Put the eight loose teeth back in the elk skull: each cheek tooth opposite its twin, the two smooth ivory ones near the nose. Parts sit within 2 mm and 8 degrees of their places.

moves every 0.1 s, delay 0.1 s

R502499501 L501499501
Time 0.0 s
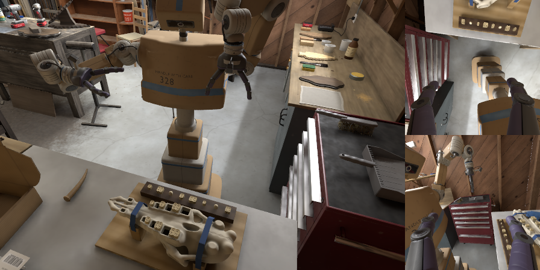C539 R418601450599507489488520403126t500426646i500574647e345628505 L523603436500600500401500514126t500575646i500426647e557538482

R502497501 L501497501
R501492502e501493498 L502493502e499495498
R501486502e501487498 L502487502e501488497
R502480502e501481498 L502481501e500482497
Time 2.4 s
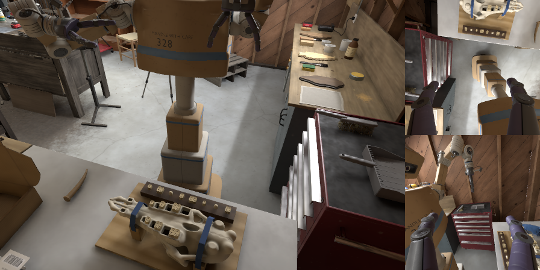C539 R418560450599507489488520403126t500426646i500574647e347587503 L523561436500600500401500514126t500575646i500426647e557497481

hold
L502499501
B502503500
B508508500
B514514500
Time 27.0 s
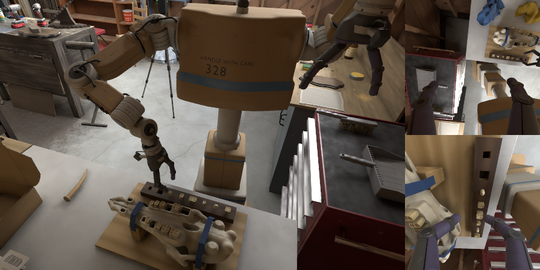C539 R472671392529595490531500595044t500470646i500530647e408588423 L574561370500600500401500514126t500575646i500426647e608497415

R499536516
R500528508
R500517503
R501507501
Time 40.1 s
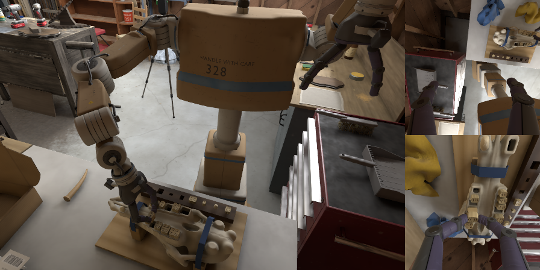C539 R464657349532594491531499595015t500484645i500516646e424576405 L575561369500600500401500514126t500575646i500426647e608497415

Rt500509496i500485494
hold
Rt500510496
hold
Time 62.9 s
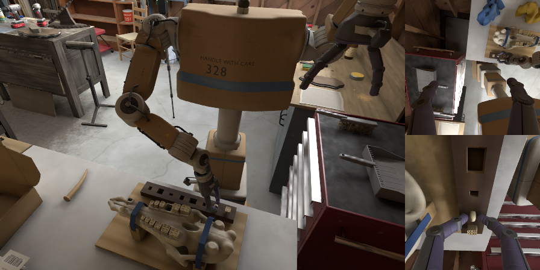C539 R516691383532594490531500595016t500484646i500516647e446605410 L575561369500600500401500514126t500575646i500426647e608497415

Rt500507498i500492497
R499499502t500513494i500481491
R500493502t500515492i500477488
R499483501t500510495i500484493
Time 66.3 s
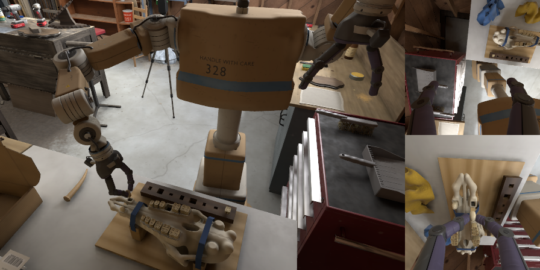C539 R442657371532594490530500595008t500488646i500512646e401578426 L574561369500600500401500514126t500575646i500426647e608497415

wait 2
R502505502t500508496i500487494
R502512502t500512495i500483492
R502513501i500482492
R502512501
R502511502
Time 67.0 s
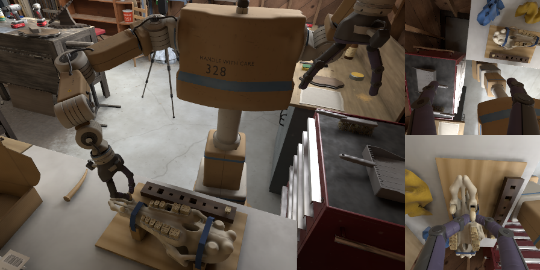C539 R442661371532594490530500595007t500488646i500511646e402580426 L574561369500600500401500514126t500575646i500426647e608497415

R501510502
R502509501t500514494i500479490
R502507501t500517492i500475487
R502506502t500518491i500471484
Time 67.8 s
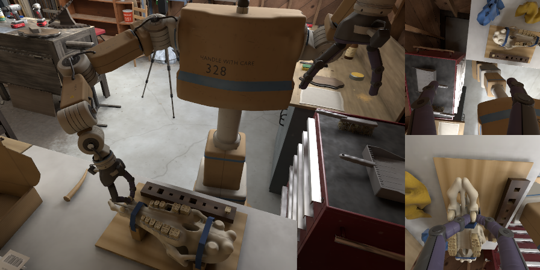C539 R442666371532594489530501595006t500490645i500512646e403582426 L574561370500600500401500514126t500575646i500426647e608497414

R502504503t500506497i500490496
R502503503t500499500i500501500
R502502502t500497500i500503500
R502500503t500494501i500504500
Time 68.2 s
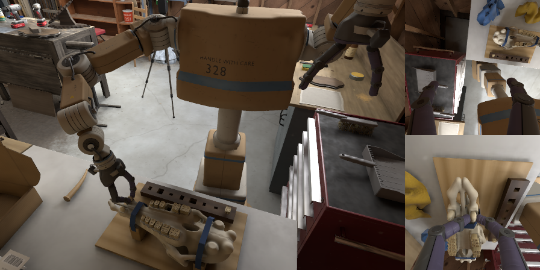C539 R442666371532594489530500595008t500489644i500514646e403582426 L574561369500600500401500514126t500575646i500426647e608497414

R502497505t500480502i500516500
R503493506t500470501i500522500
R506484506t500471500i500517500
R512476506t500489500e497488499
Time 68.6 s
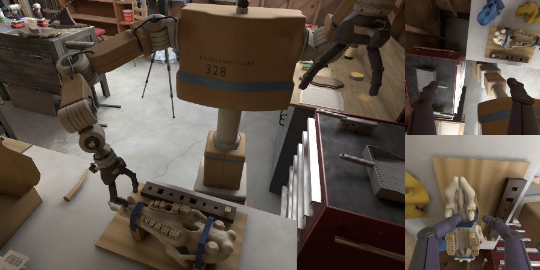C539 R443664372532594490530500595048t500466646i500530647e402582427 L574561369500600500401500514126t500575646i500426647e608497415

R529478506t500501500
R545485506t500506501
R554492505500500499500t500505500
R556496505
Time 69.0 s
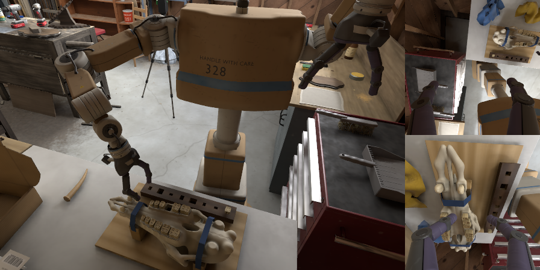C539 R457657374532594490530500595056t500463646i500535646e403579424 L574561370500600500401500514126t500575646i500426647e608497415

R556500505500500499500t500501500
R554503505
R555506506499500499500
R555508506499501499500
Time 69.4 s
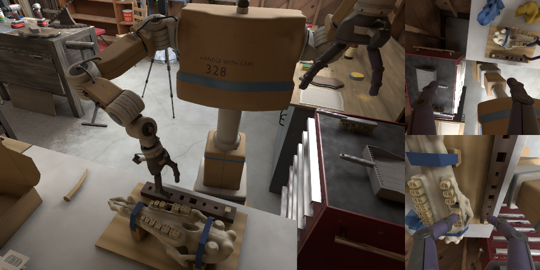C539 R480658376533594490530500595054t500464646i500535646e413584415 L574561369500600500401500514126t500575646i500426647e608497415

R553510506500501499500
R553513506500500499500
R551515505499500499500
R550519505
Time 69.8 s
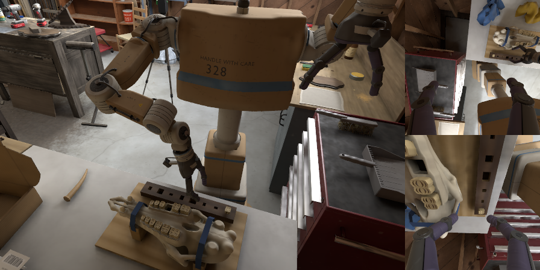C539 R503663378534593489531500595054t500464646i500535646e429590407 L575561369500600500401500514126t500575646i500426647e608497415

R547525505
R542529504
R533534503
R520535503
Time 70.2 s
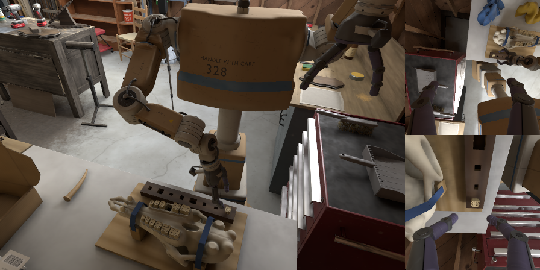C539 R523675379534593489531500595054t500464646i500535646e447598404 L575561369500600500401500514126t500575646i500426647e608497415

R510529502
R502518501
R498508501
hold
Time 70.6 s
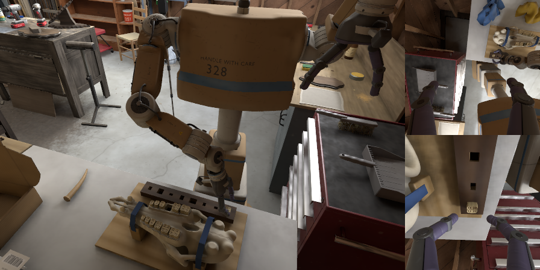C539 R527686380534593489531500595054t500464646i500535646e455603407 L575561369500600500401500514126t500575646i500426647e608497415

hold
hold
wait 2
R498499501
hold
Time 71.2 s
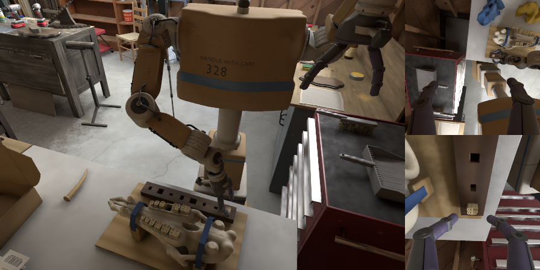C539 R527686380534593489531500595054t500464646i500535646e454604407 L575561369500600500401500514126t500575646i500426647e608497415

hold
hold
R498506501t500512500i500488500
R498513501
R499512501t500512500i500488500
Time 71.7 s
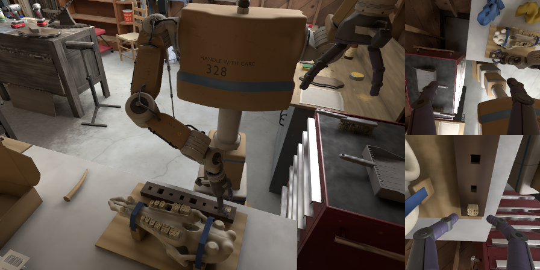C539 R526688380534593489531500595050t500467646i500533646e454604407 L575561369500600500401500514126t500575646i500426647e608497415

R499506501t500512500i500488500
Rt500511500i500488500
Rt500503499i500494499
Rt500512495i500481492
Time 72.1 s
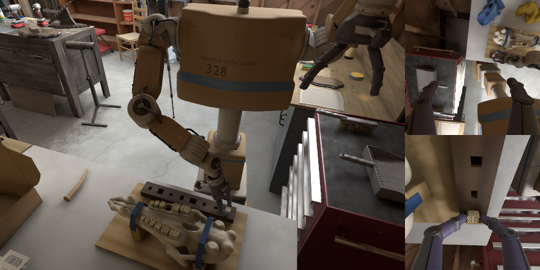C539 R526691380535593489531500595020t500482646i500519647e455606408 L575561369500600500401500514126t500575646i500426647e608497415

R499498501t500521489i500468483
R499492501t500520491i500473486
R499484501t500513495i500482493
R498474501t500510496i500485494e493487492
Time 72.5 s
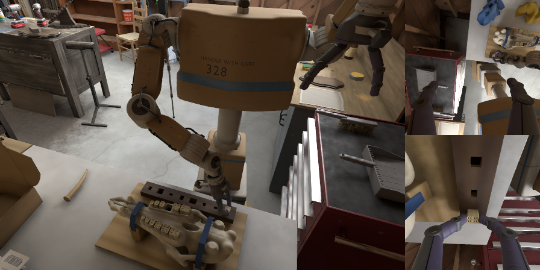C539 R526689379534593488531500595017t500483645i500517646e455605408 L575561369500600500401500514126t500575646i500426647e608497415

R496465501
R489458498t500512495i500482493
R482455496t500515494i500478491
R473455493t500517492i500475488
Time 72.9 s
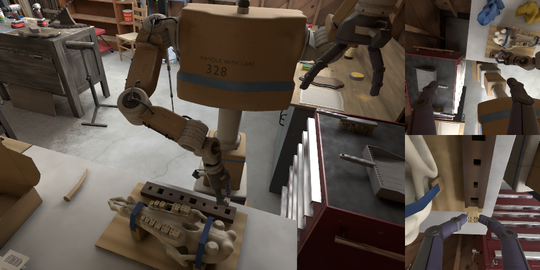C539 R523674379535593488531501595018t500483645i500517646e450599405 L575561369500600500401500514126t500575646i500426647e608497415

R466459491t500520491i500471486
R462466490t500522489i500468483
R458470489t500524488i500465480
R455475488
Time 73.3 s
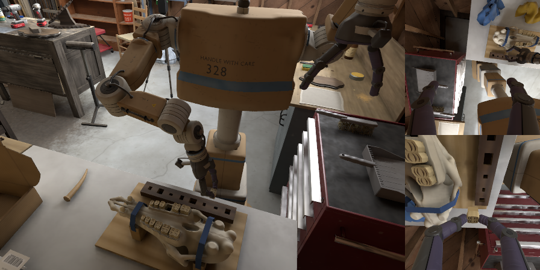C539 R508658374535593488531501595017t500484645i500517646e437589403 L575561369500600500401500514126t500575646i500426647e608497415

R454480488e467474507
R452485487t500521490i500468483e469475509
R452491487t500515493i500476489e473484512
R456501488t500510496i500484494
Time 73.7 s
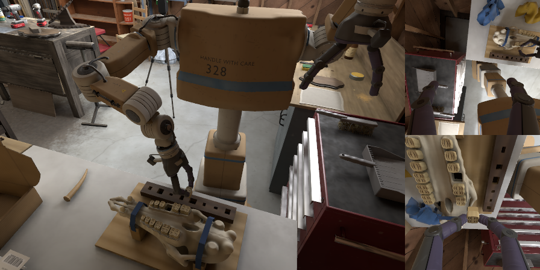C539 R488651368535593488531500595017t500484645i500517646e423580407 L575561369500600500401500514126t500575646i500426647e608497415

R462509491500499500500
R477513495
R492513498
R499507501
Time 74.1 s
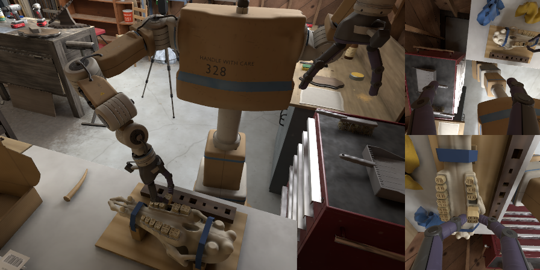C539 R475655364535593489530500595018t500483645i500517646e416579411 L574561369500600500401500514126t500575646i500426647e608497415

R501501501
hold
hold
hold
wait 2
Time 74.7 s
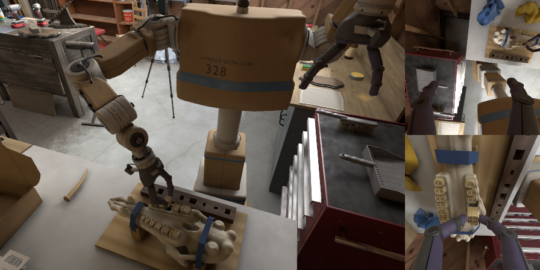C539 R475657364535593489531500595018t500483645i500517646e416580412 L574561369500600500401500514126t500575646i500426647e608497415

R502498501
hold
hold
R501499502
hold
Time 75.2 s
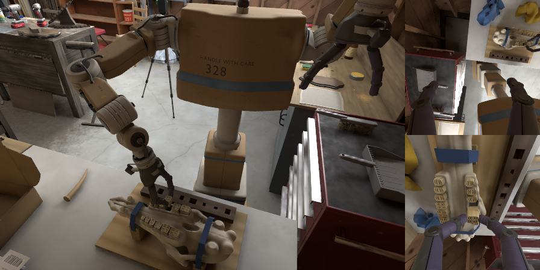C539 R475657364535593489531500595018t500483645i500517646e416580411 L574561369500600500401500514126t500575646i500426647e608497415

hold
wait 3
R500505501
R499511501
R499514502
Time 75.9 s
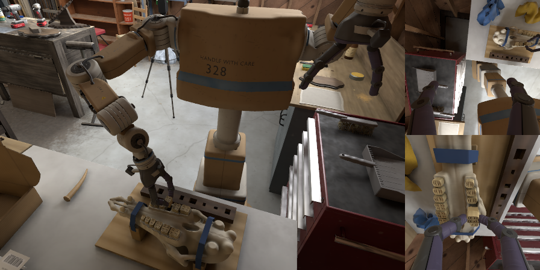C539 R475659364535593489531500595018t500483645i500517646e416581412 L574561369500600500401500514126t500575646i500426647e608497415

R500513501
R501512501
R501511501
R501507501
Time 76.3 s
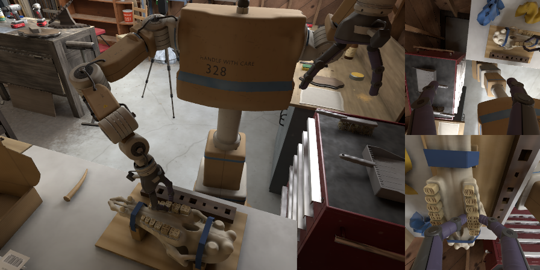C539 R475665364535593489530500595018t500483645i500517646e417584412 L574561369500600500401500514126t500575646i500426647e608497415

R501505501
Rt500513495i500480491
Rt500515494i500476489
R500505501t500518492i500472487
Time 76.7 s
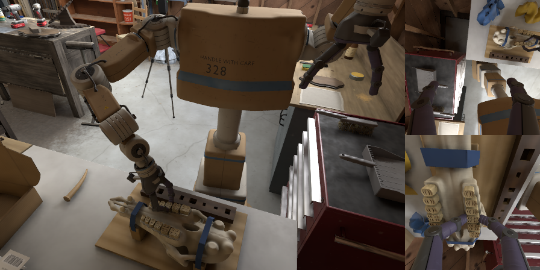C539 R475666364535593488531500595018t500483645i500518645e418585412 L574561370500600500401500514126t500575646i500426647e608497415

Rt500520491i500469484
Rt500516494i500475489
R500504502t500505498i500491497
R500503502t500499500i500501500
R500501502t500496500i500503500
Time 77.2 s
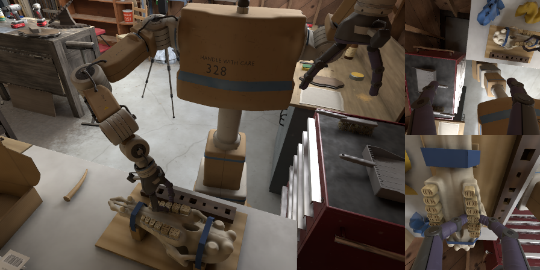C539 R475666364535593488531500595018t500484644i500518645e418585412 L575561369500600500401500514126t500575646i500426647e608497414

R500500502t500494501i500505501
R500497502t500479502i500517501
R500494502t500473502i500521501
R501487502t500474500i500514500
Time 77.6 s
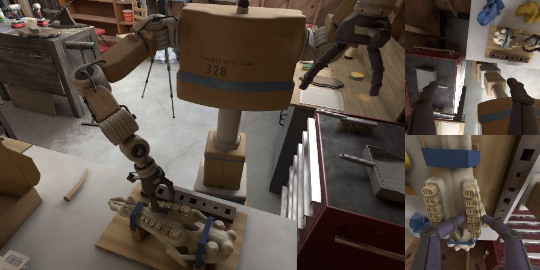C539 R475665364535593489531500595041t500471646i500529646e418585412 L574561369500600500401500514126t500575646i500426647e608497415

R501478503t500493500
R499467507t500503500
R497460513
R493459522
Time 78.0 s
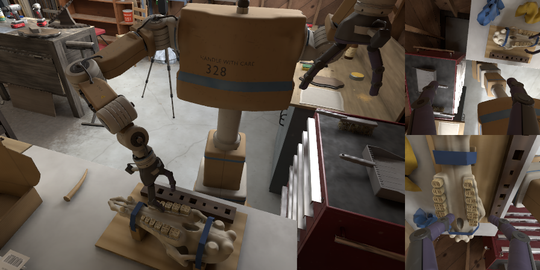C539 R474655366535593488531501595063t500459646i500539646e415581412 L574561369500600500401500514126t500575646i500426647e608497415

R490464531i500499500e478478515
R488472537t500501500e477476518
R489480538
R491488530
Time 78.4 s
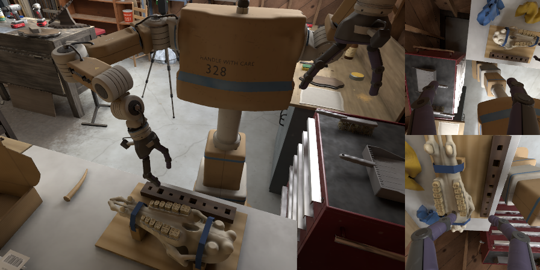C539 R470641379535593488531501595061t500461646i500538646e406572419 L574561370500600500401500514126t500575646i500426647e608497415

R494493521
R498496511
R500498504
hold
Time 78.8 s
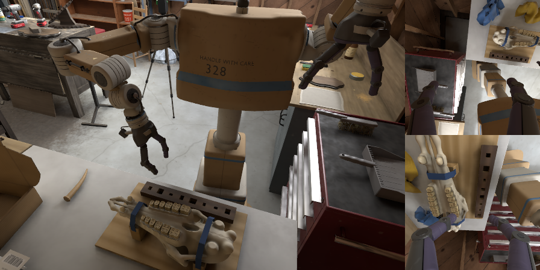C539 R467639386535593488531500595060t500461646i500538646e401570425 L574561369500600500401500514126t500575646i500426647e608497415

hold
hold
hold
hold
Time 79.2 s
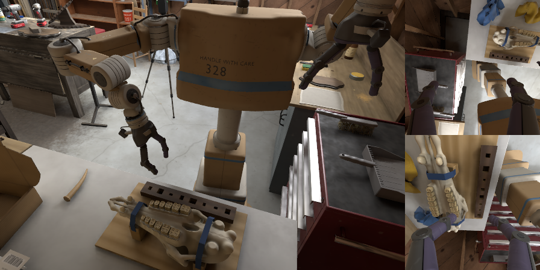C539 R467639386535593489531500595060t500461646i500538646e401570425 L574561369500600500401500514126t500575646i500426647e608497415

hold
hold
hold
hold
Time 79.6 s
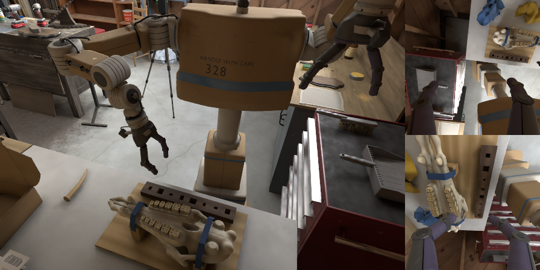C539 R467639386535593489531500595060t500461646i500538646e401570425 L574561369500600500401500514126t500575646i500426647e608497415

done
